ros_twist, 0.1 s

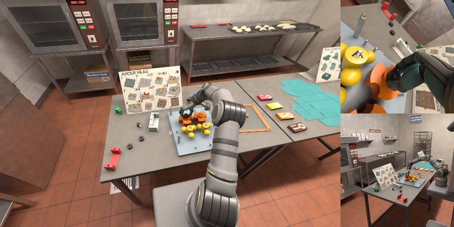R 546 -69 93, 0 0 -100, 15 99 0, 24, tips 13 20 104, 17 57 106, 4 56 105. Base. Head -12 47. Camera 18 142 713, 67 -14 -73, -20 -98 0

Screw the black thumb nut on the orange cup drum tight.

twist: {linear: {x: -0.003, y: 0.009, z: 0.000}, angular: {x: 0.00, y: 0.00, z: -1.93}}
gripper: {position: 0.008}
thumb: {thumb_x: 0.000, thumb_y: 0.000, thumb_z: 0.000}
index: {index_x: 0.000, index_y: 0.000, index_z: 0.000}
middle: {middle_x: 0.000, middle_y: 0.000, middle_z: 0.000}
cmd_vel: {linear: {x: 0.000, y: 0.000}, angular: {z: 0.00}}
head: {pan: 0.00, tilt: 0.00}
